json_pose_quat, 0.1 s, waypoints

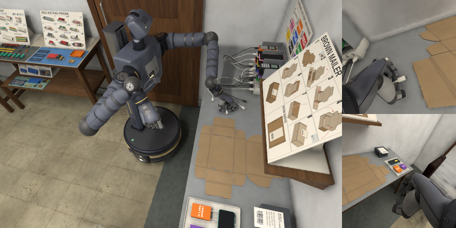R 419 -400 1039, 24 24 -94, 71 -70 0, 13, tips 17 28 106, 17 67 108, 6 43 74, -10 40 66, -22 39 60. L 630 12 780, 14 -30 -94, -90 -43 0, 10, tips 17 -29 106, 18 -64 108, 6 -43 74, -10 -40 66, -22 -39 59. Base. Camera 768 -862 1804, -34 54 -77, 88 46 -6
{"right": {"position": [0.419, -0.400, 1.039], "rotation": [0.067, -0.909, -0.379, -0.158], "gripper": 0.013, "thumb": [0.017, 0.028, 0.106], "index": [0.017, 0.067, 0.108], "middle": [0.006, 0.043, 0.074], "ring": [-0.010, 0.040, 0.066], "little": [-0.022, 0.039, 0.060]}, "left": {"position": [0.630, 0.012, 0.780], "rotation": [0.089, 0.835, -0.525, 0.142], "gripper": 0.010, "thumb": [0.017, -0.029, 0.106], "index": [0.018, -0.064, 0.108], "middle": [0.006, -0.043, 0.074], "ring": [-0.010, -0.040, 0.066], "little": [-0.022, -0.039, 0.059]}, "base": [0.000, 0.000, 0.000]}

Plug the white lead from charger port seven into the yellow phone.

{"right": {"position": [0.419, -0.399, 1.040], "gripper": 0.014, "thumb": [0.017, 0.027, 0.106], "index": [0.017, 0.068, 0.107], "middle": [0.006, 0.044, 0.073], "little": [-0.021, 0.039, 0.060]}, "left": {"position": [0.630, 0.012, 0.772], "rotation": [0.088, 0.835, -0.524, 0.142], "index": [0.018, -0.066, 0.107], "little": [-0.021, -0.039, 0.059]}}
